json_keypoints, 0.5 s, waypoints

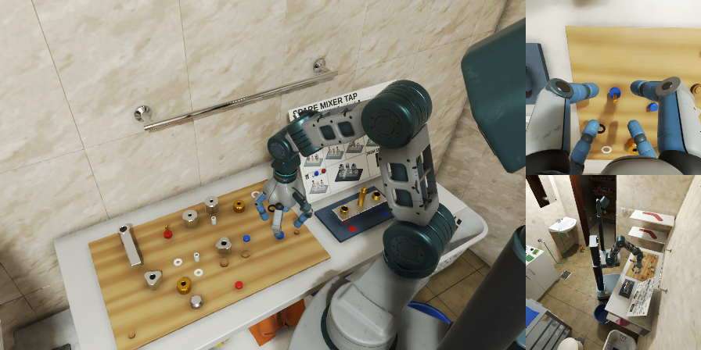R 346 -226 87, 0 0 -100, 98 22 0, 71, tips 0 -42 158, 48 0 158, 0 47 158, -46 0 158. Base. Camera 55 463 916, 34 -66 -67, -88 -47 2
{"arm": {"points": [345.9, -225.3, 207.1, 301.2, -235.6, 87.3, 389.8, -216.0, 86.9], "thumb": [0.0, -42.4, 157.9], "index": [47.8, 0.0, 158.1], "middle": [0.0, 47.3, 158.0], "ring": [-46.2, 0.0, 157.9]}, "base": [0.0, 0.0, 0.000]}

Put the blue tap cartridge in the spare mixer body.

{"arm": {"points": [348.0, -223.0, 199.1, 318.7, -229.6, 79.1, 377.4, -216.6, 79.1], "thumb": [0.0, -28.1, 156.9], "index": [31.6, 0.0, 157.1], "middle": [0.0, 31.6, 157.0], "ring": [-30.5, 0.0, 156.9]}, "base": [0.3, 0.0, 0.000]}
